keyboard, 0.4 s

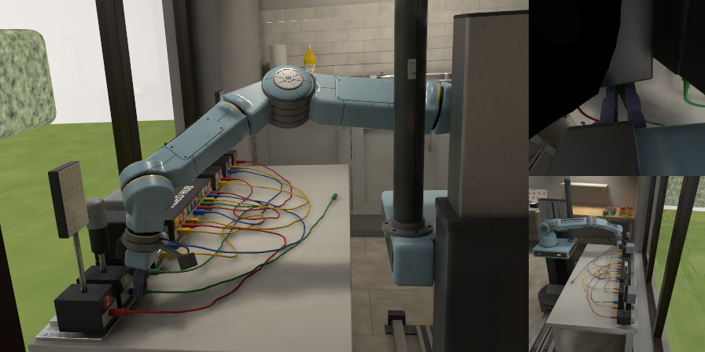R -252 431 861, -20 98 3, 15 0 99, 10. Base. Camera 469, -2 26 97, 100 6 0

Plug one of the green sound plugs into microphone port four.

> a6 w1 x10
